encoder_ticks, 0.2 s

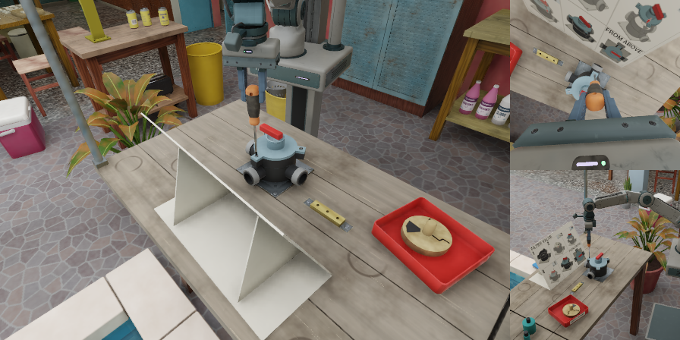R joints -13 52 23 48 -18 82 12, 679 251 265, 0 0 -100, 31 -95 0, 30. Torso joints 592. Camera 1201 613 581, -63 -44 -65, -55 83 -3
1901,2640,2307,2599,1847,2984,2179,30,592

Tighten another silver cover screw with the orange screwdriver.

1873,2635,2235,2604,1903,2974,2514,20,592
